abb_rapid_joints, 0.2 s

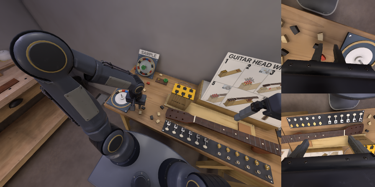R joints -21 -12 -6 98 -21 99 14, 297 -266 323, 0 0 -100, 0 100 0, 110. L joints -8 10 3 134 -30 44 46, 301 190 64, 0 1 -100, -21 98 0, 30. Torso joints 506. Base. Camera 36 31 648, 51 25 -82, 44 -90 0
T_ROB_R: MoveAbsJ [-21.2,-11.6,-5.5,97.8,-20.7,98.9,13.5], vmax, fine, tool0;
T_ROB_R: g_MoveTo 110.0;
T_ROB_L: MoveAbsJ [-7.9,9.9,2.5,133.8,-30.3,44.0,46.1], vmax, fine, tool0;
T_ROB_L: g_MoveTo 29.6;
Set_torso [505.5];
Set_base [0.0,0.0,0.0];

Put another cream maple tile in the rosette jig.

T_ROB_L: MoveAbsJ [-12.0,14.3,2.9,135.8,-32.5,39.6,58.8], vmax, fine, tool0;
Set_base [0.0,-0.2,0.0];
